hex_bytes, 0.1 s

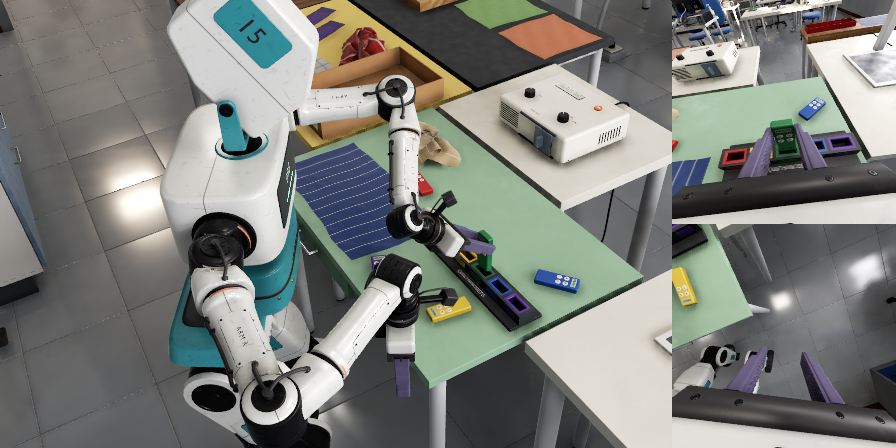R 28 1086 830, 0 100 0, -6 0 -100, 62. L 236 1130 1219, 70 62 36, 46 0 -89, 39. Base. Camera 1999, -6 65 76, 100 9 0

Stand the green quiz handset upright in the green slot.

8008008008008008008347ED7F6800800800800C3C800800800
